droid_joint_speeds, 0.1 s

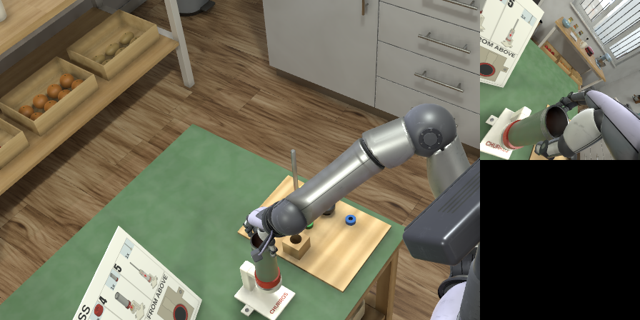R joints 154 17 27 114 -81 -49 99, 504 -117 234, 0 -1 -100, 88 -47 1, 59, tips 13 3 104, 20 75 105, 5 74 105, -8 34 54. Torso joints 828. Base. Camera 52 589 1401, 38 -56 -73, -89 -44 -12

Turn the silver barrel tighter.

[-0.11, 0.78, 0.03, -0.02, 0.17, 0.68, -2.24, 0.27, 0.000, 0.000, 0.000, 0.000, 0.000, 0.000, 0.000, 0.000, 0.000, 0.000, 0.000, 0.000, 0.000, 0.000, 0.000, 0.00]
